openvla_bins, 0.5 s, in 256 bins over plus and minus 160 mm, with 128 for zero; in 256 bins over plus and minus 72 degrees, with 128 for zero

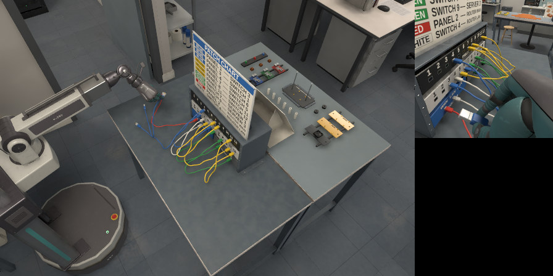R -249 -222 1598, 45 24 86, 59 65 -48, 0, tips 14 38 121, 17 60 122, 7 33 70, -8 28 64, -17 31 56. Base. Camera 1400, 0 -59 -80

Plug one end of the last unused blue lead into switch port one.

140 140 159 126 123 125 0 128 127 129 128 129 129 128 128 128 128 128 128 128 128 128 128 128 128
